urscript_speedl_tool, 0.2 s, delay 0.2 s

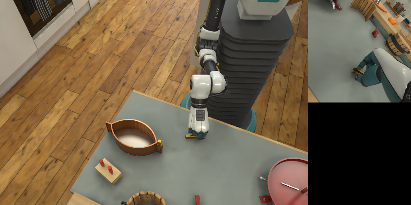R 191 923 495, 0 100 -6, 0 -6 -100, 1, tips 15 35 124, 16 57 125, 7 45 63, -10 43 56, -22 42 50. Base. Camera 940, 0 81 58, 100 0 0

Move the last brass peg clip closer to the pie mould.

speedl(in_tool([0.000, 0.000, 0.000, 0.00, 0.00, 0.00]), a=5)
rq_move(233)
set_thumb([0.001, -0.023, 0.001])
set_index([-0.006, 0.028, 0.001])
set_middle([0.000, 0.000, 0.005])
set_ring([0.000, -0.003, 0.005])
set_little([0.000, 0.000, 0.000])
set_base([0.000, 0.000, 0.00])
